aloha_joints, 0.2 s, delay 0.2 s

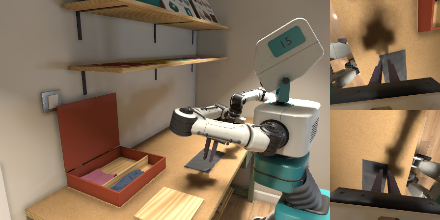R joints 99 45 -89 131 90 -85 -11, 367 -120 77, 19 11 -98, -97 -12 -20, 16. L joints 108 44 -96 137 91 -82 10, 342 128 77, 22 -6 -97, 97 12 21, 19. Torso joints 255. Base. Camera -179 1092 596, 62 -75 -25, -77 -63 -1
[1.892, 0.771, -1.683, 2.398, 1.582, -1.430, 0.177, 0.15, 1.732, 0.788, -1.545, 2.293, 1.565, -1.476, -0.187, 0.13, 0.255, 0.000, 0.000, 0.000]

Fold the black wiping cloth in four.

[1.888, 0.699, -1.675, 2.303, 1.640, -1.458, 0.319, 0.21, 1.752, 0.875, -1.515, 2.227, 1.656, -1.526, -0.240, 0.21, 0.255, 0.000, 0.000, 0.000]
